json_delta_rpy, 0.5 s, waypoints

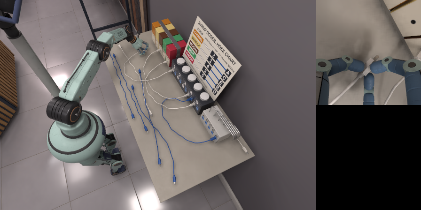R 597 499 27, 53 -6 -85, 30 -92 25, 13, tips 0 -16 132, 11 6 131, -13 9 132. Base. Camera 246 -564 1086, 20 45 -87, 91 -40 -1

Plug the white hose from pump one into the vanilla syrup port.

{"arm": {"position": {"x": -0.1, "y": 0.1, "z": 30.3}, "rotation": {"roll": 0.1, "pitch": -0.1, "yaw": -0.3}, "grip": 0.08, "thumb": {"thumb_x": 0.0, "thumb_y": 1.0, "thumb_z": -0.9}, "index": {"index_x": 0.1, "index_y": 0.2, "index_z": 0.3}, "middle": {"middle_x": 0.9, "middle_y": -2.0, "middle_z": -1.0}}, "base": {"forward": -0.3, "left": 0.0, "turn_left": 0.0}}
